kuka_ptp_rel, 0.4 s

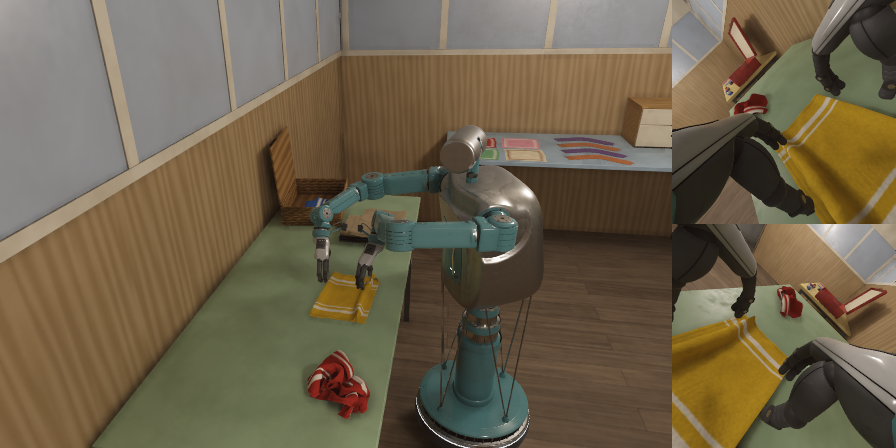R joints 93 20 -93 61 114 -54 -44, 601 -46 85, -3 1 -100, 24 97 1, 51, tips 15 14 124, 21 80 125, 4 80 125. L joints 102 -2 -106 94 72 -107 154, 462 12 85, 5 -2 -100, -53 -85 -1, 82, tips 15 2 124, 21 -92 125, 4 -96 125. Torso joints 254. Base. Camera 701 1531 1040, -8 -90 -43, -99 11 -3

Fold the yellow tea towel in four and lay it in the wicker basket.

R: PTP_REL {A1 -1.44, A2 -0.23, A3 -0.20, A4 -0.40, A5 -0.70, A6 1.36, A7 -0.17}
R: GRIP(52.0)
L: PTP_REL {A1 -2.79, A2 -0.27, A3 0.73, A4 -1.88, A5 -2.33, A6 -0.96, A7 -0.86}
L: GRIP(55.9)
L: SET_thumb({thumb_x 0.1, thumb_y -8.9, thumb_z 0.0})
L: SET_index({index_x -0.2, index_y 11.0, index_z -0.2})
L: SET_middle({middle_x 0.1, middle_y 9.0, middle_z -0.2})
SET_torso({t1 -1.3})
